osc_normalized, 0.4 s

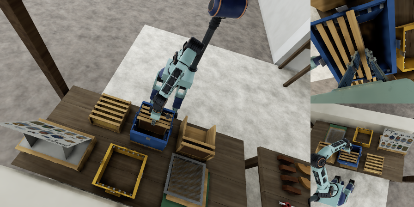R 531 -41 231, 0 1 -100, 100 1 0, 21. Base. Camera 1042 -30 1228, -55 -4 -83, -29 95 15

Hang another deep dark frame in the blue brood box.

[0.001, 0.001, -0.032, -0.014, -0.004, 0.000, 0.99, 0.000, 0.000, 0.000]
